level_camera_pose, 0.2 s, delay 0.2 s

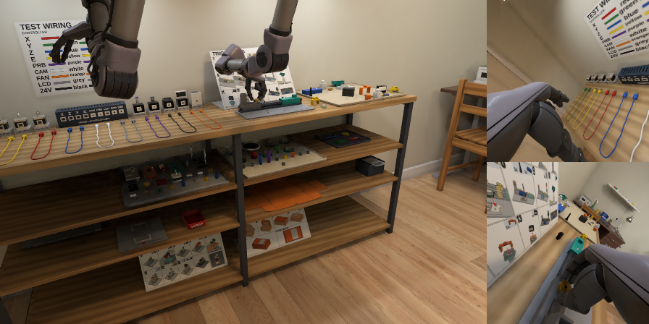R 41 319 1494, 0 100 -1, 93 1 37, 23, tips 15 29 124, 22 66 125, 5 66 126, -12 42 56, -28 39 51. L -537 96 1089, -25 97 -4, 97 25 -6, 96, tips 15 12 123, 26 -105 124, 5 -106 125, -16 -106 122, -40 -102 103. Base. Camera 1236, -2 39 92, 100 5 0
R510580624500600499593501537023t500500500i500500500m500500500r500500500l500500500 L366524522475597496597525494096t500500500i500500500m500500500r500500500l500500500 B500500500

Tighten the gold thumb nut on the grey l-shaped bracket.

R510580623500600500526500597030t500496500i500503500m500504499r500500501l500499501
